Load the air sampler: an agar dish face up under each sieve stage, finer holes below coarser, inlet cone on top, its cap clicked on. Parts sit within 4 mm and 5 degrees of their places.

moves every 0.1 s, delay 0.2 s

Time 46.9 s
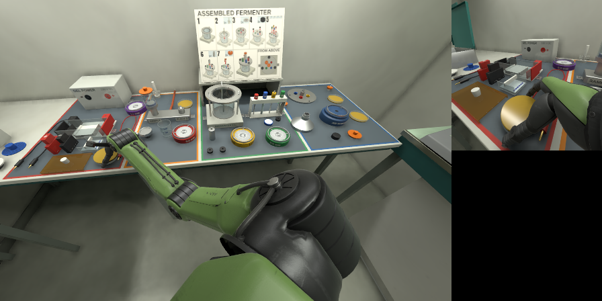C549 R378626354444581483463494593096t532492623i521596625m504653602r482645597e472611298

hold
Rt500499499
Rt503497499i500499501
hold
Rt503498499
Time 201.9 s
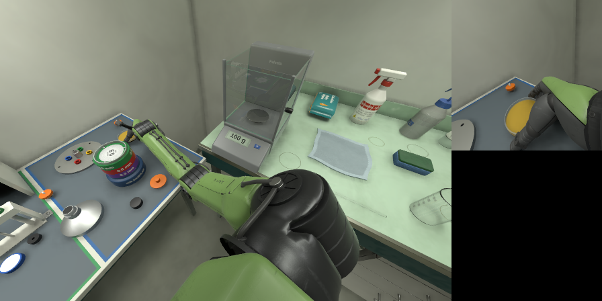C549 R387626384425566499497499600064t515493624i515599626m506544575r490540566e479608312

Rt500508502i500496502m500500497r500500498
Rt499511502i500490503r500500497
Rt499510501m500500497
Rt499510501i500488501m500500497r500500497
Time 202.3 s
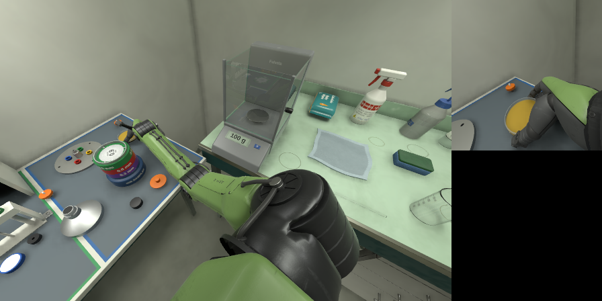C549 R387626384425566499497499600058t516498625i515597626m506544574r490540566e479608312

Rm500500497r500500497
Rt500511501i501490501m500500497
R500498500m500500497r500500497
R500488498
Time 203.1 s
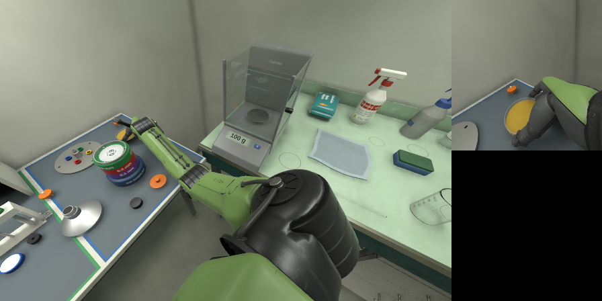C549 R387621383425566498497499600056t515498625i516595626m506544566r490541558e478608312

R504456469500496500500
R506458464500495500500m500501499r500502499
R509461462500495500500
R513464460500495500500
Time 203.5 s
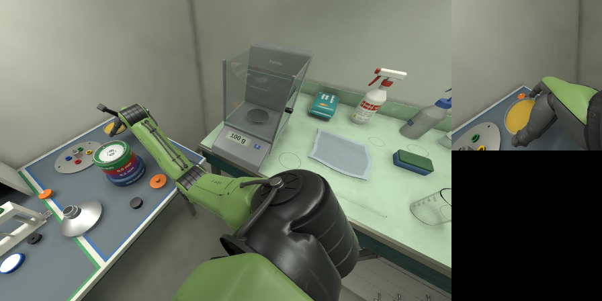C549 R388603374425566495492498600056t515498625i516595626m506544563r490542556e476608309

R517468458500495500500
R520471458500495500500
R522474458499495499500
R523478460499495499500
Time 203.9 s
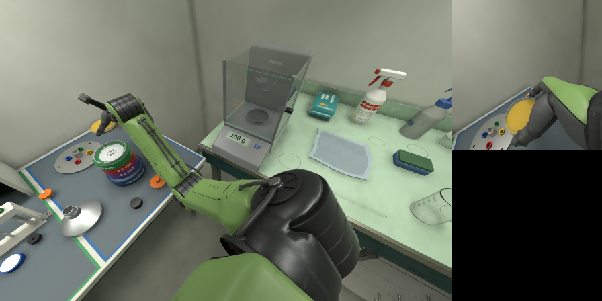C549 R394587357425566490486498599057t515498625i516595626m506545563r490544555e474610305

R523483463500495500500
R519488470500496500500
R514492478
R507497488500498499500
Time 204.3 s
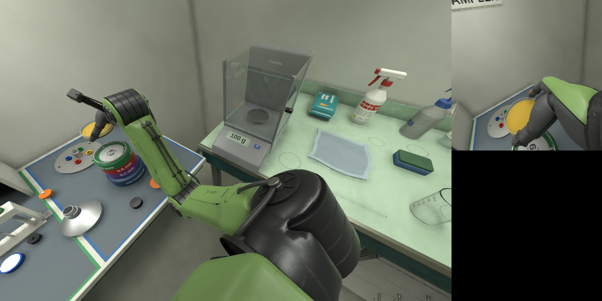C549 R404577341426566485479498598057t515498625i516595626m506545563r490544555e472611299

Rt502510501i500489501
hold
hold
hold
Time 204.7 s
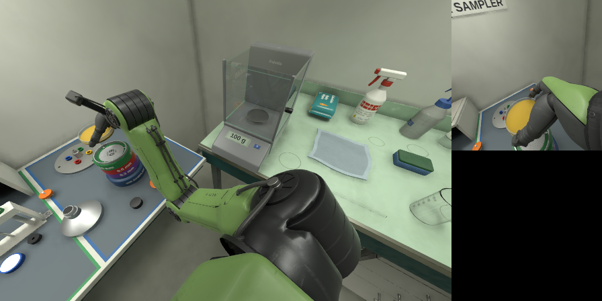C549 R408576335427566483476498597057t515498625i515595626m506545563r490544555e472612297

hold
R499513499
R499526499t499511501i500490501
R499531499499500499500
R499527499
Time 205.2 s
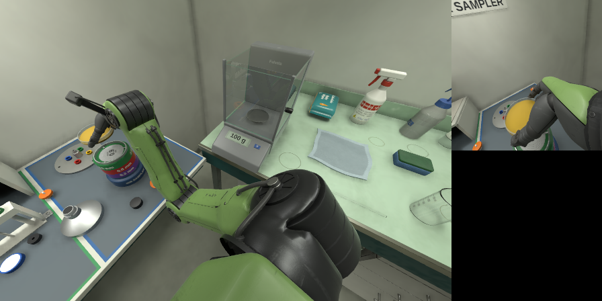C549 R408577335427566483476498597057t517498625i515594626m506545563r490544555e472613296

R499522499
R500517499
R501512500
R501509500
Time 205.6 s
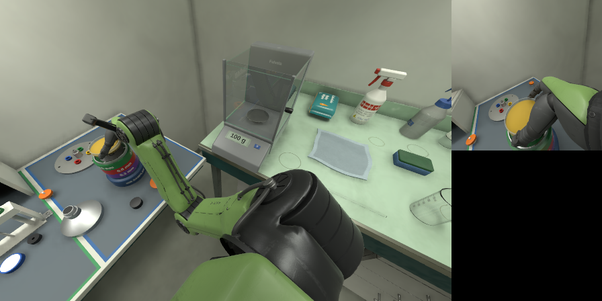C549 R407589335428567482476499597057t515498625i515595626m506545563r490544555e478619291

R500508500
R500505500
R500503500
hold
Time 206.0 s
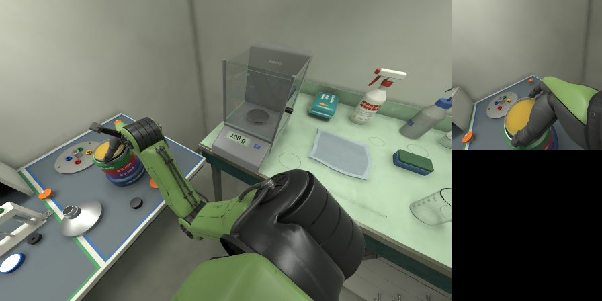C549 R407593335428567482476499597057t515498625i515595626m506545563r490544555e480622288

hold
hold
Rt500505501i500495501
Rt499500500i499500500
Rt500498500i500501500
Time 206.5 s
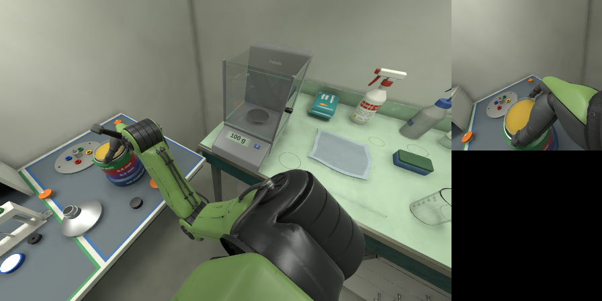C549 R407594335428567482476499597057t516498625i515595626m506545563r490544555e481622288

Rt500497500i500502500
Ri500500501
Rt499493498i500505499m500499503r500499502
Rt499493498i500508497m500499507r500499505
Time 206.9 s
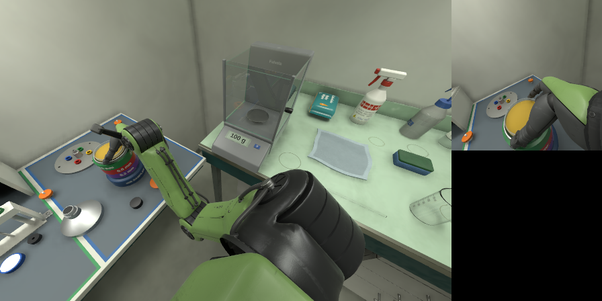C549 R407594335428567482476499597061t517495625i515597626m506545563r490544555e481622288

Rt498493498i500510497m500498507r500499505
Rt499497500i500505499m500500507r500499505
Rm500500505r500499505
Rr500499504
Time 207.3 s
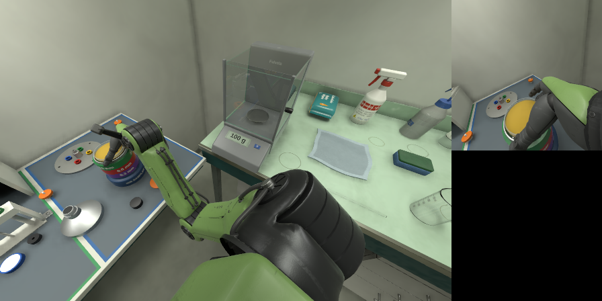C549 R407594335428567482476499597073t515487623i515607623m506543570r490542560e481622288

R500494500r500499503
R500484500m500500501r500499502
R500477500
R500476500
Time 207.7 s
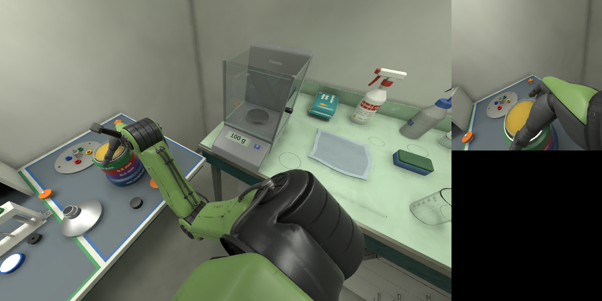C549 R407593335428567482476499597072t515487623i515604624m506543574r490541565e480622288

R500482500
hold
hold
hold
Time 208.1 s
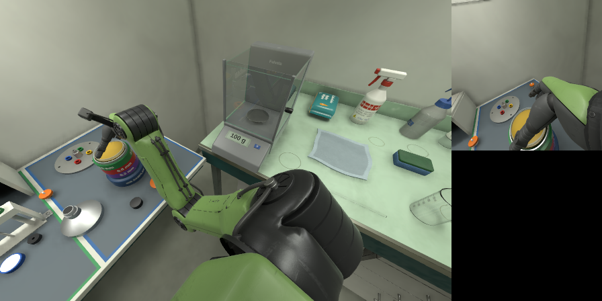C549 R408584335428567482476499597072t515487623i515604624m506543574r490540566e476617293

hold
hold
R499500500
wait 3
Ri500503499m500500501
Rt500494498i502508497m500502508r500500506
Rt498486493i503515492m498526534r498509528
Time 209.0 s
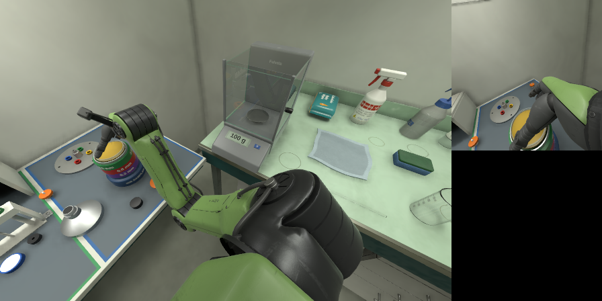C549 R407584335428567482476499597072t515487623i515604624m506543574r490540566e475617293

Rt499480488i505519488m497565539r496547548
Rt500482487i504519485m498580522r496581534
Rt502489490m500558501r498575511
Rt500495495m501523494r502541493
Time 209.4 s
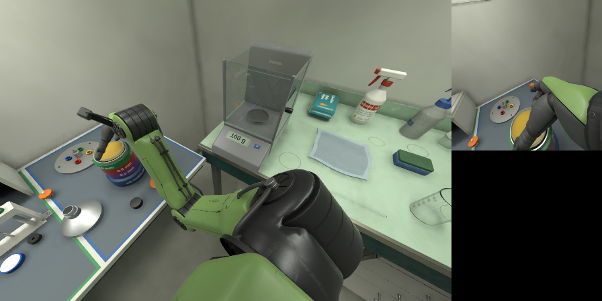C549 R407584335428567482476499597096t514471614i519621616m503585616r486564609e475617293

Ri501502498m501510495r502517492
Rt497500499r501509495
Rm500505498 B498500499
Rt501500499r500503498 B491500497
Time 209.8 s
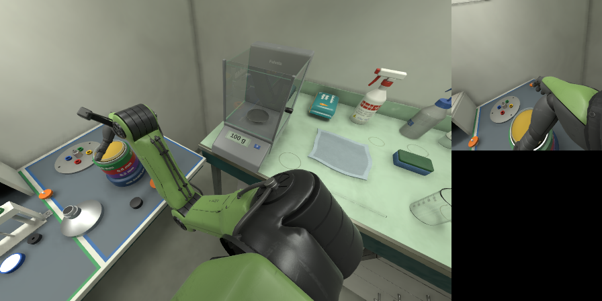C549 R407584335428567482476499597096t514464607i521630607m504627609r487626607e475617293

B480500493
R502498498501500500500 B469500488
B459501484
B451501480
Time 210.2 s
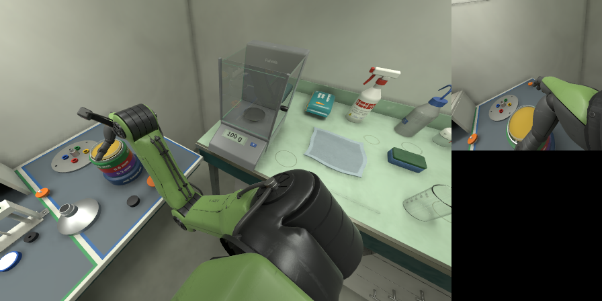C549 R408585335428567482475500597096t514464606i521630607m504630608r487631605e475617293

R500500499500500500500 B444501479
R501500499 B439501478
B434502475
B431502474
